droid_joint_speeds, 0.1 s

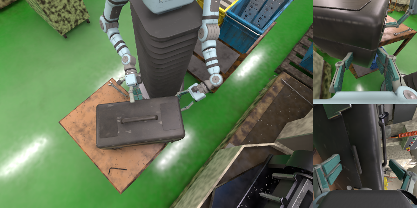R joints -29 17 115 -43 -22 -16, 379 -323 901, 94 -20 -28, 22 -26 94, 120. L joints 35 -15 40 49 -71 84, 454 -109 852, 4 -86 -51, -100 -4 0, 64. Torso joints 402. Camera 683 -351 1670, -32 15 -94, 39 92 1

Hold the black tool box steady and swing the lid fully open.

[0.01, -0.08, -0.10, -0.47, 0.11, 0.41, 0.00, -0.01, 0.00, 0.01, 0.00, 0.00, 0.00, 0.47, 0.000]
